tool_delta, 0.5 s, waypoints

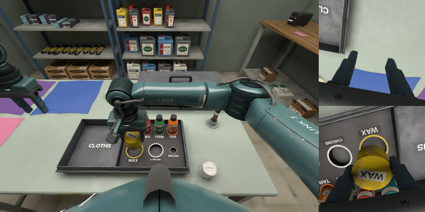R -94 425 263, 0 100 0, -100 0 1, 58. L -438 352 335, -1 100 0, -100 -1 2, 48. Base. Head 0 45. Camera 539, 0 71 71, 100 0 0

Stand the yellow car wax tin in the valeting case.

R500504535500500499496 L500500499500500500500 B500500500 E500499
